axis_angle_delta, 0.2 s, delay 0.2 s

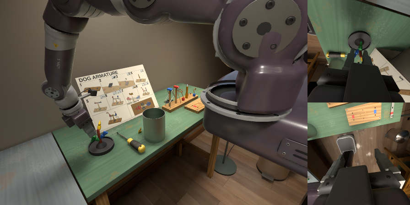R 331 -322 351, 0 -1 -100, 0 -100 1, 94. L 531 316 115, 13 -28 -95, 99 6 12, 26. Base. Camera -14 450 466, 68 -59 -43, -67 -74 -4

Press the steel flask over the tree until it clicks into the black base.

right position: 0.0 -0.1 0.0; rotation: 0.96 -0.27 0.01 0.1
left position: -2.7 -7.3 4.5; rotation: 0.92 0.39 -0.05 5.9; gripper: 6.0
base: 0.0 0.0 0.0
